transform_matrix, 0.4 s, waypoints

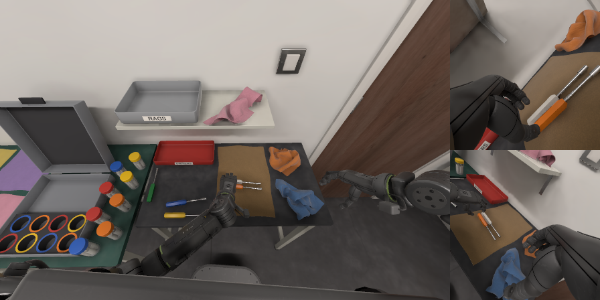R 355 -304 243, -10 22 -97, 92 39 -1, 64, tips 13 1 104, 18 78 105, 3 78 105, -10 78 102, -24 79 90. L 456 -6 62, 39 1 -92, -91 14 -39, 33, tips 12 -17 104, 17 -62 105, 4 -63 105, -11 -63 102, -23 -64 92. Base. Camera 128 2 708, 63 4 -78, 6 -100 0
right matrix: -0.380 0.920 -0.098 0.355 0.894 0.392 0.215 -0.304 0.237 -0.006 -0.972 0.243; gripper: 0.064; thumb: 0.013 0.001 0.104; index: 0.018 0.078 0.105; middle: 0.003 0.078 0.105; ring: -0.010 0.078 0.102; little: -0.024 0.079 0.090
left matrix: -0.130 -0.911 0.392 0.456 -0.989 0.145 0.009 -0.006 -0.065 -0.387 -0.920 0.062; gripper: 0.033; thumb: 0.012 -0.017 0.104; index: 0.017 -0.062 0.105; middle: 0.004 -0.063 0.105; ring: -0.011 -0.063 0.102; little: -0.023 -0.064 0.092
base: 0.000 0.000 0.000

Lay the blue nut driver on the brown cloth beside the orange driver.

right matrix: -0.379 0.920 -0.099 0.355 0.895 0.392 0.215 -0.304 0.236 -0.007 -0.972 0.243; ring: -0.010 0.079 0.102
left matrix: 0.017 -0.993 0.117 0.412 -1.000 -0.017 0.002 0.149 0.000 -0.117 -0.993 0.066; gripper: 0.035; thumb: 0.012 -0.015 0.104; index: 0.017 -0.063 0.105; ring: -0.010 -0.063 0.102; little: -0.023 -0.065 0.092
